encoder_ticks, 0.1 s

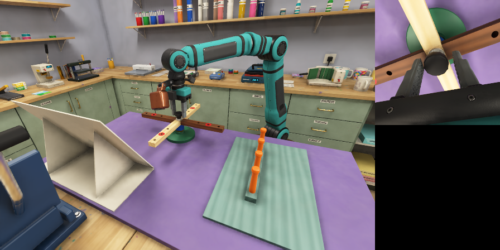R joints 27 13 82 0 86 -25, 711 -329 115, -1 0 -100, 4 100 0, 46. Camera 1284 119 440, -72 -51 -47, -56 83 -5
2353,2194,2978,2047,3023,1767,46

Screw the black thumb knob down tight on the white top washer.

2355,2193,2978,2049,3019,1361,46
